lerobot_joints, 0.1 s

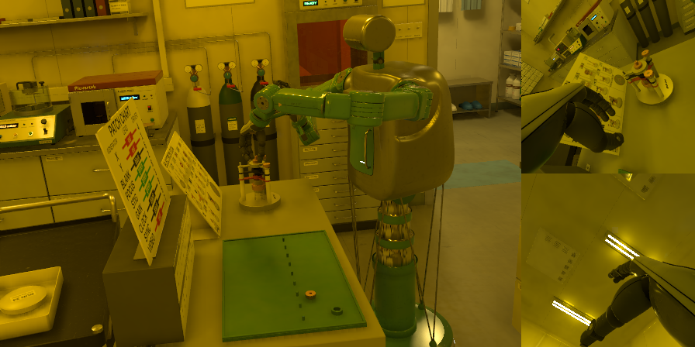R joints 41 70 -82 138 -106 -93 112, 377 -252 347, 93 0 36, -36 0 93, 96, tips 15 -12 123, 21 106 124, 4 106 125. L joints 107 41 -94 88 109 -58 -18, 546 136 242, 0 0 -100, -47 88 0, 33, tips 15 -23 124, 24 -71 126, 6 -71 125. Torso joints 331. Base. Camera 865 1671 702, -20 -93 -31, -97 24 -8
{"right_j1.pos": 41.1, "right_j2.pos": 70.0, "right_j3.pos": -81.6, "right_j4.pos": 138.4, "right_j5.pos": -105.6, "right_j6.pos": -93.1, "right_j7.pos": 111.7, "right_grip.pos": 100, "right_thumb_x.pos": 15.0, "right_thumb_y.pos": -12.1, "right_thumb_z.pos": 123.1, "right_index_x.pos": 21.2, "right_index_y.pos": 105.7, "right_index_z.pos": 124.2, "right_middle_x.pos": 4.0, "right_middle_y.pos": 106.4, "right_middle_z.pos": 125.3, "left_j1.pos": 107.1, "left_j2.pos": 41.3, "left_j3.pos": -93.8, "left_j4.pos": 88.0, "left_j5.pos": 109.1, "left_j6.pos": -58.2, "left_j7.pos": -18.4, "left_grip.pos": 34, "left_thumb_x.pos": 15.4, "left_thumb_y.pos": -22.9, "left_thumb_z.pos": 124.1, "left_index_x.pos": 23.7, "left_index_y.pos": -70.8, "left_index_z.pos": 125.6, "left_middle_x.pos": 6.3, "left_middle_y.pos": -71.0, "left_middle_z.pos": 125.1, "t1.pos": 331.4, "forward.pos": 0.0, "left.pos": 0.0, "turn_left.pos": 0.0}

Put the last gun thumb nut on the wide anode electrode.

{"right_j1.pos": 41.0, "right_j2.pos": 70.0, "right_j3.pos": -81.7, "right_j4.pos": 138.6, "right_j5.pos": -105.6, "right_j6.pos": -93.1, "right_j7.pos": 111.5, "right_grip.pos": 100, "right_thumb_x.pos": 15.0, "right_thumb_y.pos": -12.0, "right_thumb_z.pos": 123.1, "right_index_x.pos": 21.2, "right_index_y.pos": 105.6, "right_index_z.pos": 124.3, "right_middle_x.pos": 4.0, "right_middle_y.pos": 106.3, "right_middle_z.pos": 125.3, "left_j1.pos": 107.1, "left_j2.pos": 41.4, "left_j3.pos": -93.8, "left_j4.pos": 88.1, "left_j5.pos": 109.1, "left_j6.pos": -58.2, "left_j7.pos": -18.4, "left_grip.pos": 34, "left_thumb_x.pos": 15.3, "left_thumb_y.pos": -23.3, "left_thumb_z.pos": 124.2, "left_index_x.pos": 23.6, "left_index_y.pos": -70.7, "left_index_z.pos": 125.7, "left_middle_x.pos": 5.8, "left_middle_y.pos": -71.3, "left_middle_z.pos": 125.2, "t1.pos": 331.4, "forward.pos": 22.9, "left.pos": 53.9, "turn_left.pos": 4.9}
